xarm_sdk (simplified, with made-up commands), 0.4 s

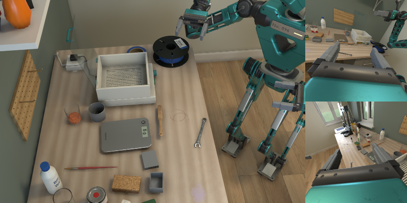R 446 -275 1137, 91 37 -17, 38 -93 -1, 94. L 409 129 1015, 40 -91 -7, -91 -41 8, 94. Camera 1413 407 2006, -49 -46 -73, -66 75 -3
right.set_servo_cartesian([445.5, -274.9, 1137.4, -177.4, -80.2, 19.4])
right.set_gripper_position(850)
left.set_servo_cartesian([409.0, 129.1, 1015.4, 131.4, -83.9, -17.5])
left.set_gripper_position(850)

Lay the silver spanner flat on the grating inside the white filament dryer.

right.set_servo_cartesian([494.9, -228.6, 1062.6, -179.6, -70.7, 22.1])
right.set_gripper_position(637)
left.set_servo_cartesian([409.1, 129.1, 1015.3, 131.4, -83.9, -17.5])
